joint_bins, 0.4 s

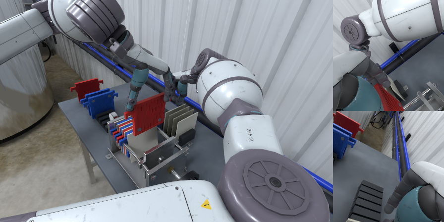R joints 132 34 -91 84 116 -56 -33, 830 5 178, 2 8 -100, 22 97 8, 3, tips 21 41 153, 24 75 155, 9 54 93. L joints 142 25 -78 121 74 -97 86, 608 -91 310, 2 0 -100, -99 13 -2, 108, tips 20 9 153, 30 -110 156, 6 -128 154. Torso joints 280. Base. Camera 323 -443 605, 57 57 -59, 74 -66 9

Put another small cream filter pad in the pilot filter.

125 128 128 128 127 129 127 6 128 128 128 128 128 128 128 128 128 125 129 126 131 125 129 130 198 128 128 128 128 128 128 128 128 128 128 128 128 128
